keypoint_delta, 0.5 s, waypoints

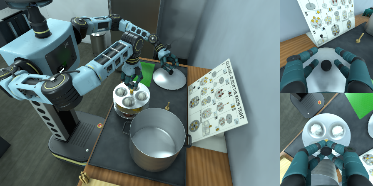R -12 542 554, 0 100 0, 80 0 60, 0, tips 19 -8 129, 19 7 129, -19 10 130, -19 -11 130. L 247 644 822, 56 47 -68, -77 0 -64, 41, tips 19 29 131, 19 -29 131, -19 -29 131, -19 29 131. Base. Camera 1556, 4 74 67, 100 -5 0

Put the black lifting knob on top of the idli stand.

R500502501t500504498i500490495m500490496r500512495 L500500500497500497503500503t500500500i500499500m500500500r500500500 B500500500
